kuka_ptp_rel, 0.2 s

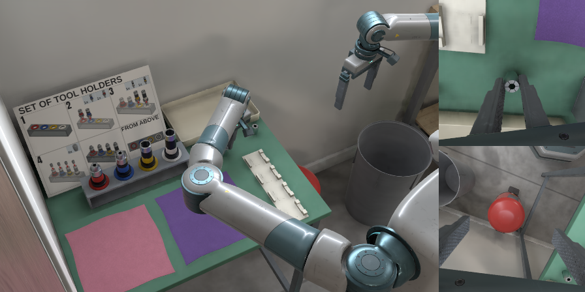R joints 104 54 -88 115 -77 98 -117, 526 -285 208, 0 0 -100, 0 100 0, 128. L joints 85 19 -89 79 -102 84 -118, 723 70 37, 15 0 -99, -2 100 0, 23. Torso joints 670. Base. Camera -102 800 1366, 49 -42 -77, -64 -77 1

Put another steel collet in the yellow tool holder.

R: PTP_REL {A1 0.02, A2 0.03, A3 0.01, A4 0.07, A5 0.01, A6 0.00, A7 0.05}
L: PTP_REL {A1 2.17, A2 0.52, A3 0.95, A4 0.48, A5 1.72, A6 2.02, A7 -0.40}
L: GRIP(0.4)
